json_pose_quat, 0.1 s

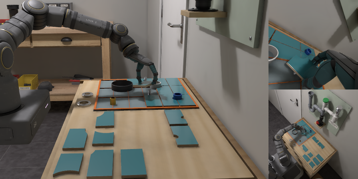R 540 212 79, 8 -12 -99, 77 -62 14, 51, tips 13 8 105, 18 71 105, 4 72 105. Base. Camera 432 -878 406, 5 95 -31, 100 -6 0
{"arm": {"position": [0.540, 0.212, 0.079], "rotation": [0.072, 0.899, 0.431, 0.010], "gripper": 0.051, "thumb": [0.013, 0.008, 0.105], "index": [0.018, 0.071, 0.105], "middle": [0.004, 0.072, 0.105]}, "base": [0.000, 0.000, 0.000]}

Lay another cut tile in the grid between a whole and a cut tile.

{"arm": {"position": [0.553, 0.247, 0.076], "rotation": [0.078, 0.776, 0.625, 0.036], "gripper": 0.036, "thumb": [0.014, 0.026, 0.102], "index": [0.017, 0.060, 0.104], "middle": [0.004, 0.066, 0.104]}}
